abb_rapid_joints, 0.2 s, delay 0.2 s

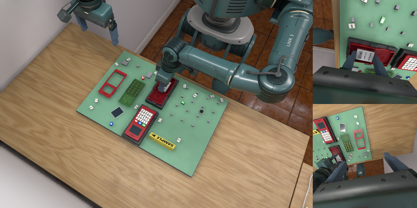R joints 125 58 -110 108 -70 94 -133, 418 -276 262, 0 -1 -100, 0 -100 1, 110. L joints 84 8 -100 103 -102 76 6, 359 -59 48, 5 -8 -100, 100 0 5, 49. Torso joints 418. Base. Camera 791 139 838, -39 -21 -90, -49 87 1
T_ROB_R: MoveAbsJ [125.1,57.7,-110.4,107.5,-69.8,94.5,-132.9], vmax, fine, tool0;
T_ROB_R: g_MoveTo 110.0;
T_ROB_L: MoveAbsJ [83.6,8.4,-99.9,102.7,-102.2,76.4,6.0], vmax, fine, tool0;
T_ROB_L: g_MoveTo 49.3;
Set_torso [418.5];
Set_base [0.0,0.0,0.0];

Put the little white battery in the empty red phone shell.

T_ROB_L: MoveAbsJ [83.3,8.2,-100.1,102.7,-102.0,76.4,6.1], vmax, fine, tool0;
T_ROB_L: g_MoveTo 46.5;
Set_base [-0.2,0.0,0.0];
